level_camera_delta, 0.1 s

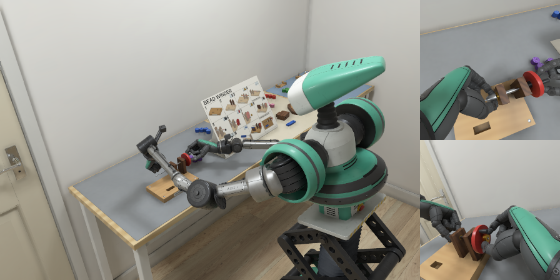R -152 893 1421, -77 41 -49, -63 -39 67, 7, tips 15 31 124, 16 63 124, 6 43 74, -10 40 65, -21 39 59. L -239 895 1339, 56 81 14, 65 -34 -68, 3, tips 15 -34 124, 16 -58 126, 7 -45 63, -10 -43 55, -22 -42 51. Base. Camera 1773, -3 50 87, 100 6 0

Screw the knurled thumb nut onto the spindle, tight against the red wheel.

R498500501461499461493t501510497i501492498m500500497r500500497l501500497 L500500500500500500497t502479492i504522491m500500500r500500500l500500500 B500500500
